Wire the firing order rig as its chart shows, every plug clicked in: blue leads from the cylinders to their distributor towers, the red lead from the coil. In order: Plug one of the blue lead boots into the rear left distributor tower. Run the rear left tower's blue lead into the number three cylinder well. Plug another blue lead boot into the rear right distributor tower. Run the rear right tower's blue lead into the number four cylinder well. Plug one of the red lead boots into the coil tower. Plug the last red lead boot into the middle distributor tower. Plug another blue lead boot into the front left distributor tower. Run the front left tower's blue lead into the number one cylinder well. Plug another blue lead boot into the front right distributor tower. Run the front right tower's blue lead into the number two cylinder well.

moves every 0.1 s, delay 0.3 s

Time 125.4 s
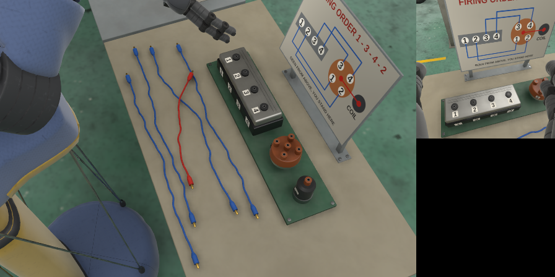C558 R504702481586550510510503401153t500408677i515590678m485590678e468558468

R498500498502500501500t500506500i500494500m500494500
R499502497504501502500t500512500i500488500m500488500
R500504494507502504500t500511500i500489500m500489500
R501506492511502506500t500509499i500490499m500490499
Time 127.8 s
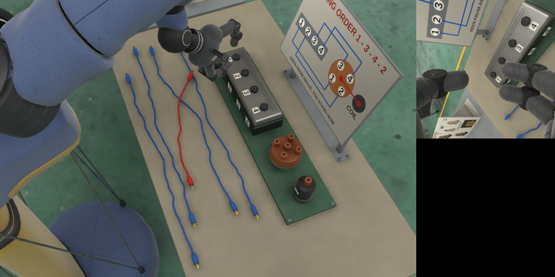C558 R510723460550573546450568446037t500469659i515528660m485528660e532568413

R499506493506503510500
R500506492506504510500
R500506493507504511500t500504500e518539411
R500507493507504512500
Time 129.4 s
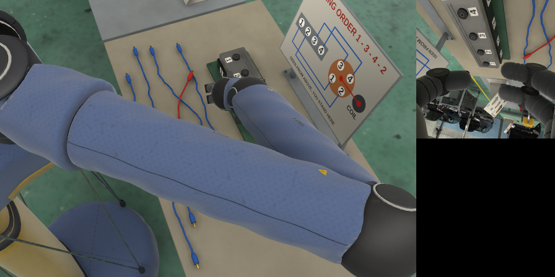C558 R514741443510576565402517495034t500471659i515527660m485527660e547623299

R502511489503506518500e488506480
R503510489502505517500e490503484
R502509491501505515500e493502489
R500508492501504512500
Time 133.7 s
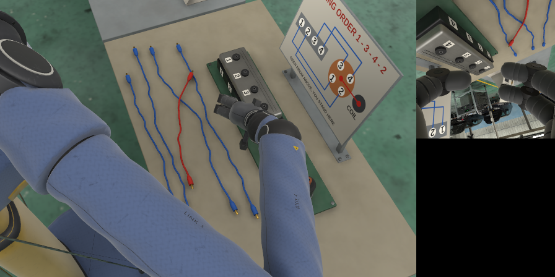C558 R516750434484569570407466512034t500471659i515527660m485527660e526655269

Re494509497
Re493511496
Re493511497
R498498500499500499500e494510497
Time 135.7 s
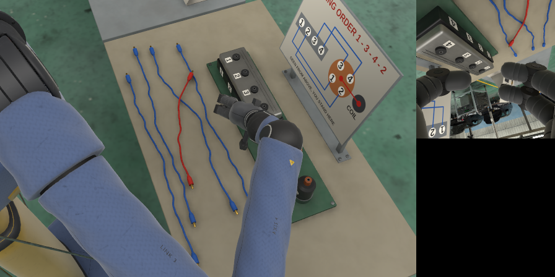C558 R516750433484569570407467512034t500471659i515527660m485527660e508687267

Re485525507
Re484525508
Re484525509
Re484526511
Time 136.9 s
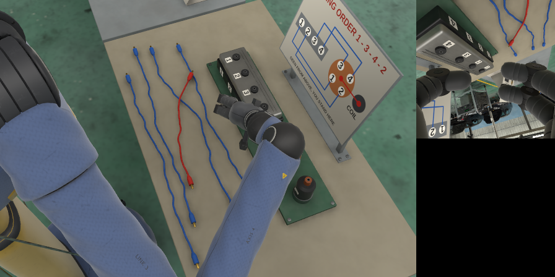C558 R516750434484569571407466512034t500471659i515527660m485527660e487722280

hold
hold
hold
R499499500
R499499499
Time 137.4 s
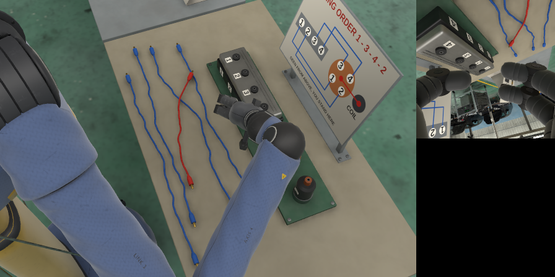C558 R516750434485569570407467512034t500471659i515527660m485527660e485725282

R500498498 B500501502
R501498496e498500497 B499502503
R502499496500501500500 B499503503
R502499494 B499503504
R503498493 B499504505
R504499492500501500500 B499505505
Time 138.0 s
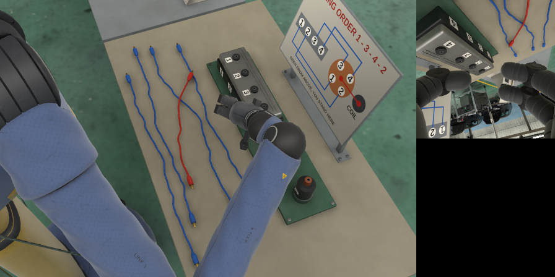C558 R517750433484569570407467512034t500471659i515527660m485527660e485724282

R504499491500502500500 B499505506
R505498489 B498505507
R506498488500502499500 B498506508
R507499486 B498507509
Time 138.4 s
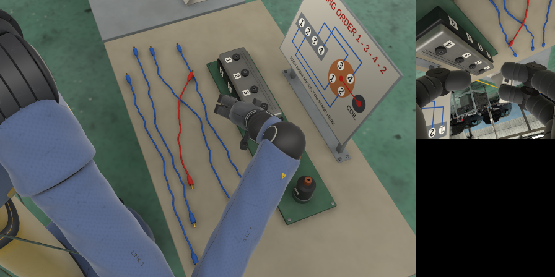C558 R517750433484569570407466512034t500471659i515527660m485527660e484723282

R507499486499502500500 B498507510
R509498485499502500500 B498508510
R509499484500502500500 B497509511
R510499483500503500500e489496486 B497509512
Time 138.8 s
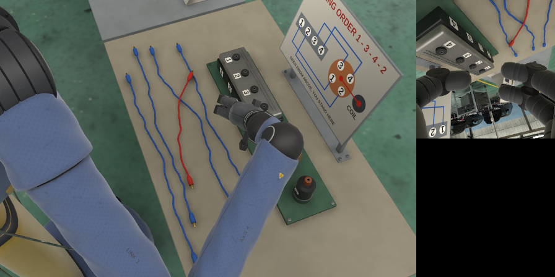C558 R517750433485569570406467512034t500471659i515527660m485527660e482721282

R510499481500503500500 B497510513
R511498480500502500500 B497510513
R512498480500503499500 B497511513
R513499479500503499500 B497511514
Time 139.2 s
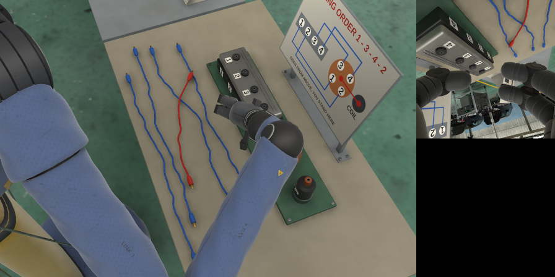C558 R517750433485570570407466513034t500471659i515527660m485527660e480718282

R513499478500503500500 B497512515
R513499477500503500500 B496512516
R513499476500503500500 B496512516
R514498474500504500500 B496513517
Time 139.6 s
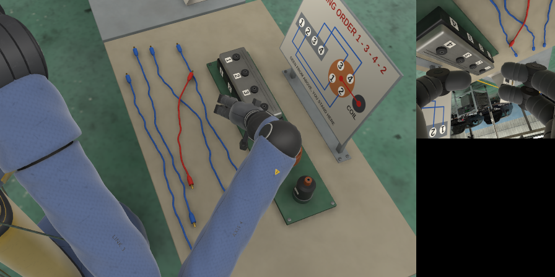C558 R517750433485570570406467513034t500471659i515527660m485527660e477715283

R515498474500504500500 B496514517
R515499474500503499500 B496514517
R516499473500503499500 B496514518
R517499472499504500500 B495514519
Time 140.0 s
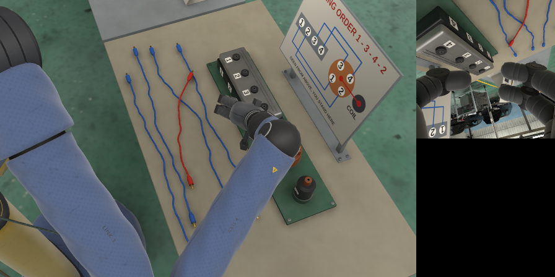C558 R517750433484569570407466513034t500471659i515527660m485527660e473711284

R517499472499504500500 B495515519
R517498471500504500500 B496515519
R516498470500504500500 B496515520
R518499470500504500500 B495516520
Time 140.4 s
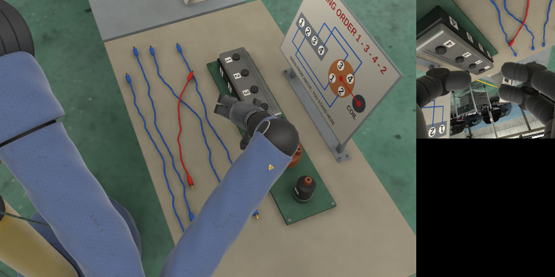C558 R517750433485569570407467512034t500471659i515527660m485527660e468708287

R518499470500504499500 B495516520
R518498469500505499500 B495516521
R519499468499505500500 B495516521
R518499468499504500500 B495517521
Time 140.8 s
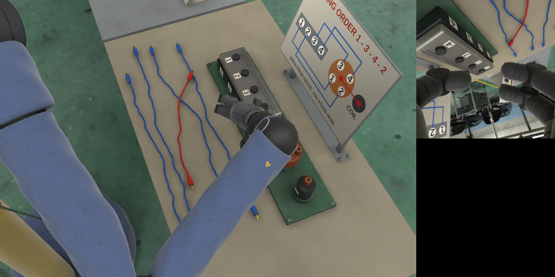C558 R517750433484569570407466512034t500471659i515527660m485527660e463706291

R519499468500504500500 B495517521
R519499468500504500500e488498490 B495517521
R518499468500504499500 B495516521
R519499468499505499500 B495516522
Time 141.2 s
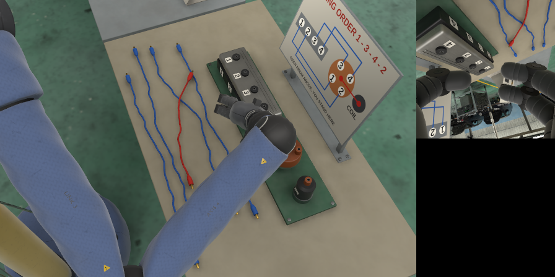C558 R517750433485570570407467513034t500471659i515527660m485527660e457703295

R519499467499505500500 B495517522
R519498468500504500500 B495517521
R519498468500504500500 B495517522
R519499468500505500500 B495517522
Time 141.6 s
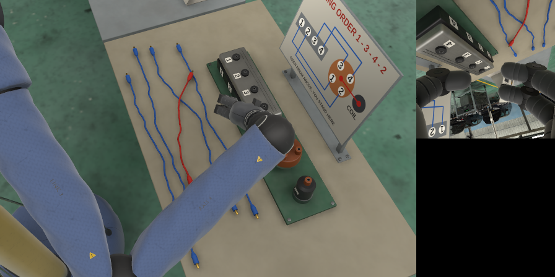C558 R517750433485570570406467513034t500471659i515527660m485527660e451702300

R519499468499505500500 B494517521
R519499468499504499500 B495517521
R519499468500504499500 B495516521
R519499469500504500500 B495516521
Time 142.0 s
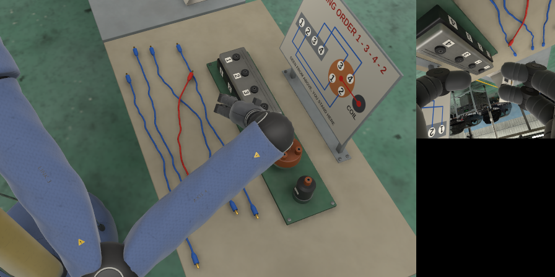C558 R517750433485569571407466513034t500471659i515527660m485527660e447699305

R519499469500504500500 B495516521
R519499470500505500500 B495516521
R518499470499505500500 B495516520
R517498470499504500500 B495516520
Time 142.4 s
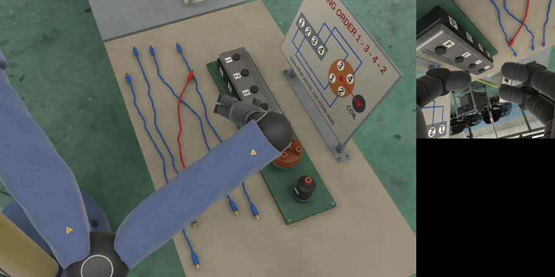C558 R517750432485569570407467512034t500471659i515527660m485527660e443696309

R517499471500504500500 B495515520
R517499472500504499500 B496515519
R517499472499504499500 B496515518
R516499474499504500500 B496514518
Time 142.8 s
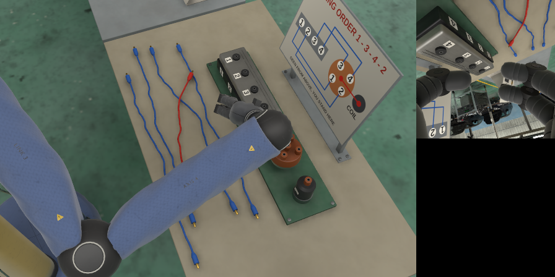C558 R517750432485569570407466513034t500471659i515527660m485527660e439693314

R516499474500503500500 B496514518
R516499474500503500500e501496498 B496514518
R515499475500504500500 B496513517
R515499476500504500500 B496513516
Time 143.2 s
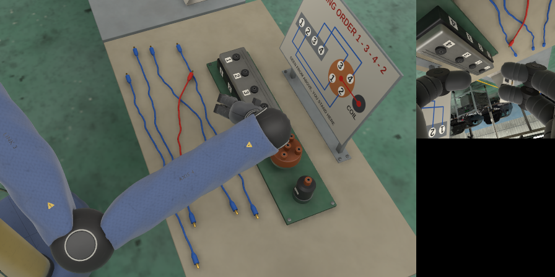C558 R517750432485570570407467513034t500471659i515527660m485527660e436690318

R514499477499503500500 B496512516
R513499478499503499500 B496512516
R513499480500503499500 B496512515
R512499480500503500500 B497511514
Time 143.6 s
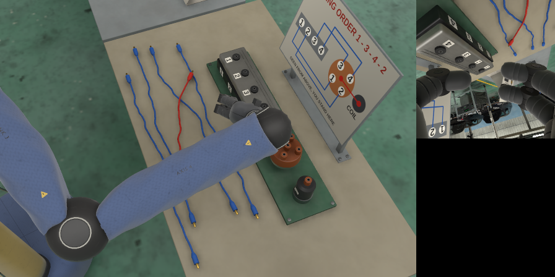C558 R517750432485569571407466513034t500471659i515527660m485527660e433689323

R511498481499503500500 B497510513
R511499482499503500500 B497510513
R511499483500503500500 B497510512
R510499484 B497509511
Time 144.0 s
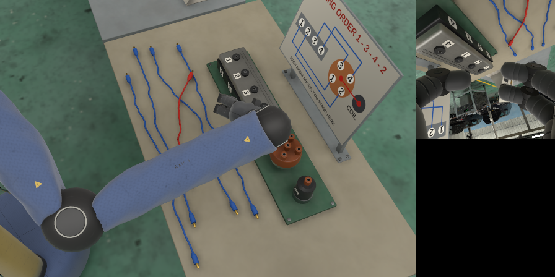C558 R517750432485569571407467513034t500471659i515527660m485527660e431686327

R508499485500502500500 B498508511
R508499487500502500500 B498508510
R508499488499502499500 B498507509
R507498489499502499500 B498506508
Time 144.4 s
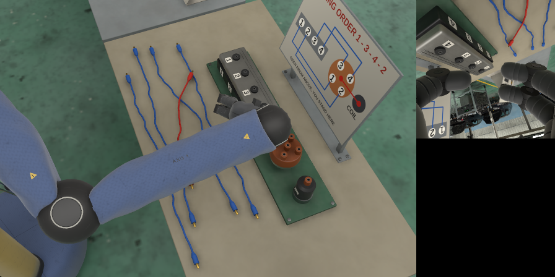C558 R517750432485569570407466513034t500471659i515527660m485527660e430683330

R506499489500502500500 B498506508
R505499491 B498506507
R505498493500501500500 B499505506
R504498493 B499504505
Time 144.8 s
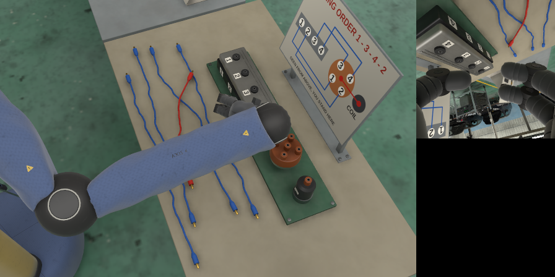C558 R517750432485570570406467513034t500471659i515527660m485527660e429681332

R503499495499501500500 B499503504
R502499496 B499503504
R501499497500501500500 B499502503
R500499498 B500502502
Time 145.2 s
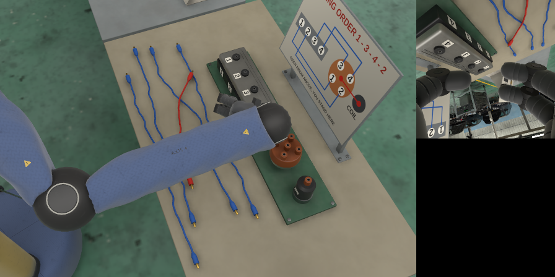C558 R517750432485569570407467512034t500471659i515527660m485527660e428680334

hold
R499498501
hold
hold
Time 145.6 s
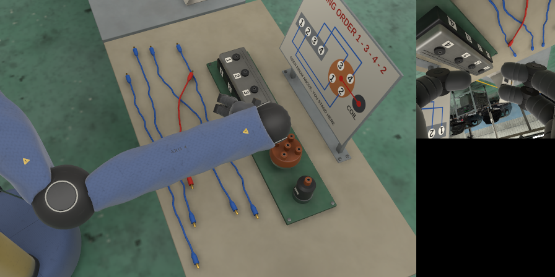C558 R517750432485569570407466513034t500471659i515527660m485527660e428679335

R498499499499502501500e505495502
R497500497498504503500e504491499
R496502494497506505500e504488497
R496503491495508506500
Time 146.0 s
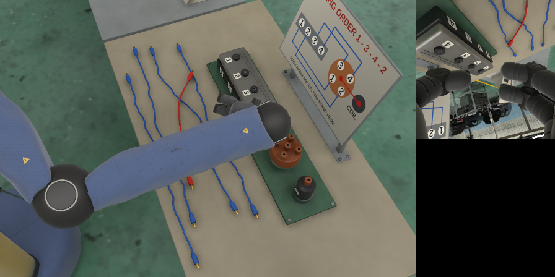C558 R517750432485569570407466513034t500471659i515527660m485527660e428679335

R495504488494511508500
R495505486493513510500
R494505486493513510500
R494505486493513510500
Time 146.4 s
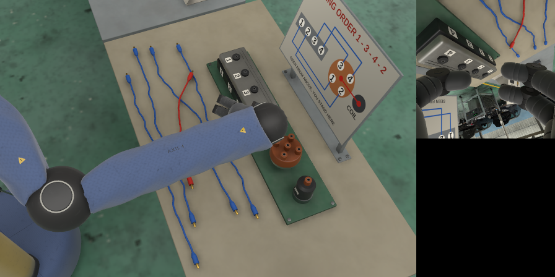C558 R516751430485571569410462521034t500471659i515527660m485527660e427676332

R494506485492513511500
R495506486492513511500
R495506486492513510500e505493501
R494505486493513510500e507483497
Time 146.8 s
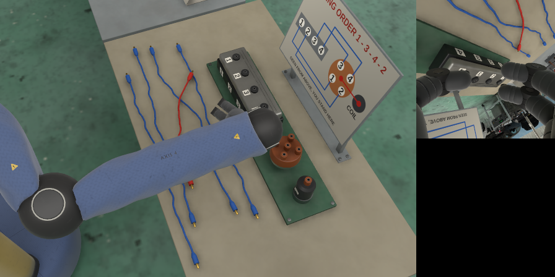C558 R514755422488577563424452544034t500471659i515527660m485527660e424677329

R494505486493513511500e507484499
R494505485492513511500
R495506486492513510500
R495506486492513510500
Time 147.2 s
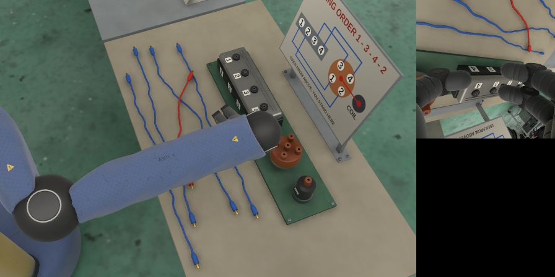C558 R512758415487581557443447563034t500471659i515527660m485527660e423673327

R495506485492513511500
R495505485493513511500e510491506
R495506486493514510500e509490504
R495506486492514509500
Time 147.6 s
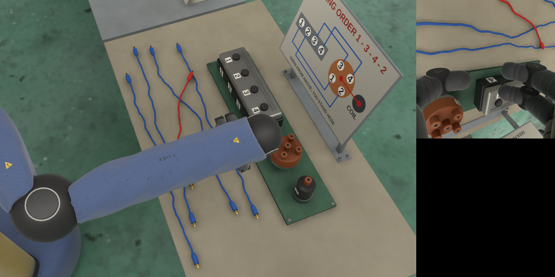C558 R510761408484585550467447578034t500471659i515527660m485527660e424671326

R497505487493514507500
R499506487493515506500
R502507488493516504500
R505506490493516502500
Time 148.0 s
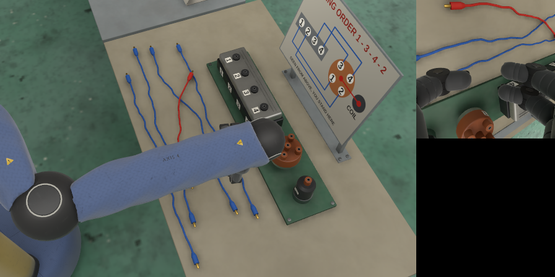C558 R509764402481587546489452587034t500471659i515527660m485527660e425668326

R507506491493517501500
R509507492493518501500
R509507491493517501500
R509507491493517501500
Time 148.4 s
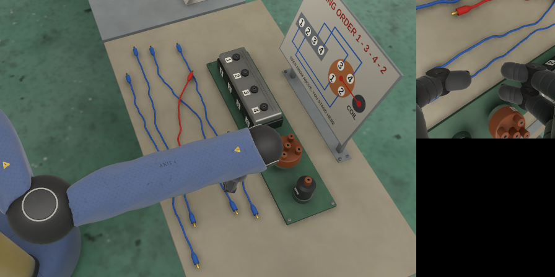C558 R510768395485590540517463591034t500471659i515527660m485527660e423669324

R509507491493517501500
R509507491493517500500
R509507491492517500500
R508506491492517501500
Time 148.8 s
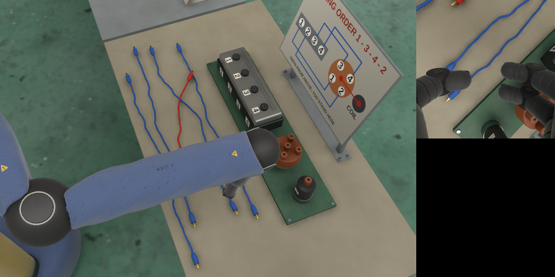C558 R514771391492594533541473587034t500471659i515527660m485527660e421671324

R509506492493518501500
R509507492493517500500
R509507492493517500500
R509507492493517501500
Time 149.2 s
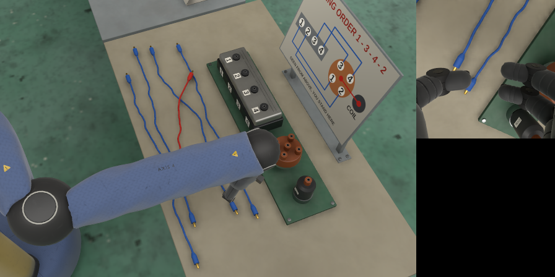C558 R518775387498597525560481577034t500471659i515527660m485527660e422673325

R509507492493517501500
R509507491492517501500
R508510492493516501500
R507512494494514500500
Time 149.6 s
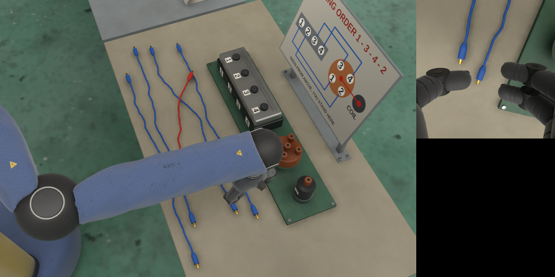C558 R523779382501599514581491558034t500471659i515527660m485527660e424674328

R505514495495510500500
R503515497496507500500
R501513499
R500509500
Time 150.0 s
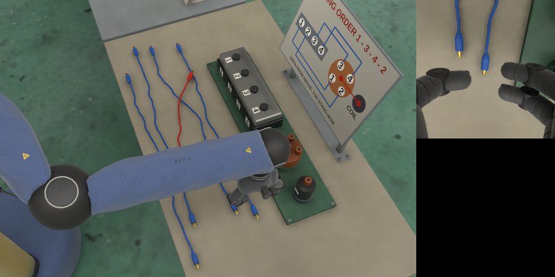C558 R528784377502600504593497537034t500471659i515527660m485527660e428675333

R499504501
hold
hold
hold
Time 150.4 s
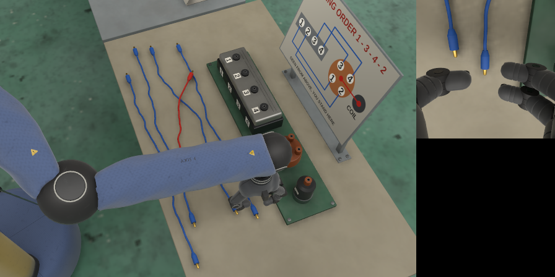C558 R529791376502600501595498532034t500471659i515527660m485527660e430677336

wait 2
R499499503
hold
R499498502
hold
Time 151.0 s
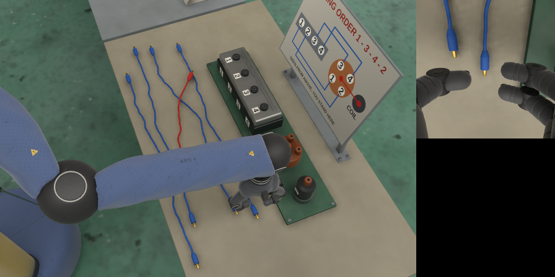C558 R529791376502600501595498532034t500471659i515527660m485527660e430677336

R498498501500501500500
R498499501t500503500i500496500m500496500
R498502501500499500500t500504500i500495500m500495500
R498507502t500504499i500495500m500495500
R498514503500498500500t500504499
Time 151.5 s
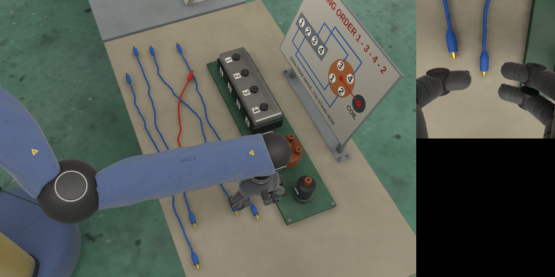C558 R529791377502600501595498532034t500471659i515527660m485527660e430677336

R498520503499498500500t500502498i500497499m500497499
R497522504499498500500t500501500i500499500m500499500
R497521503500498499500t500502499i500497499m500497499
R498518502500499499500t500506497i500494497m500494497
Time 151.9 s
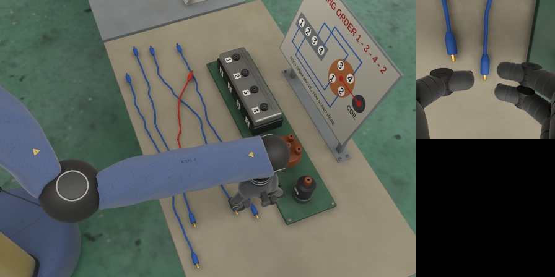C558 R528795377501600501594498533024t500476658i515522660m485522660e430679338

R498515501t500500501i500501500m500501500
R499510501
R499506501t500497502
hold
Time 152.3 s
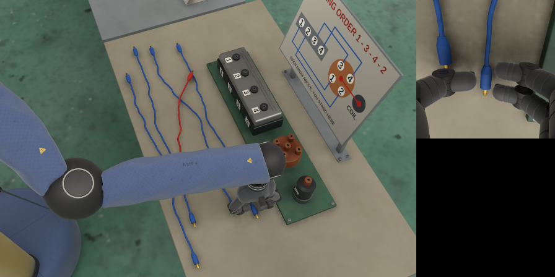C558 R528805378501600500594499535018t500479657i515519659m485519659e430683341

R498501501
Rt500499501
Rt500498501
Rt500504501i500497500m500497500
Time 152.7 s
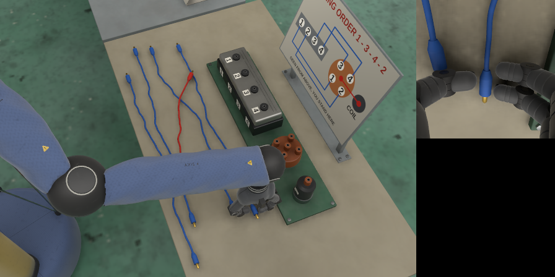C558 R528808378501600500594499535021t500478658i515521659m485521659e431684343

Rt500505501i500496501m500496501
Ri500496501m500496501
Rt500503500i500495500m500495500
Rt500498500i500495500m500500499
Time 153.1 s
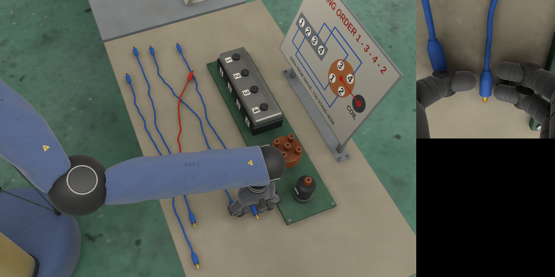C558 R528808378501600500594499535020t500479658i515521660m485521660e431684343

Ri500495500m500501500
Ri500495500
Rt500503499i500498499m500497499
Rt500510495i500494496m500491496
